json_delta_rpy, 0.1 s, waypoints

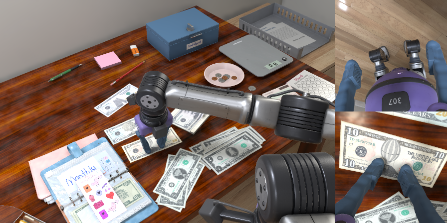R 679 -454 17, 8 -10 -99, -82 -57 0, 24. L 441 -56 220, 0 0 -100, 0 -100 0, 100. Camera 528 159 725, 13 -72 -68, -99 -14 -4

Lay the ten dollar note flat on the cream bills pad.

{"right": {"position": {"x": -16.4, "y": 9.3, "z": -11.4}, "rotation": {"roll": 6.0, "pitch": 4.7, "yaw": 0.3}}, "left": {"position": {"x": 0.6, "y": -0.4, "z": -0.3}}}
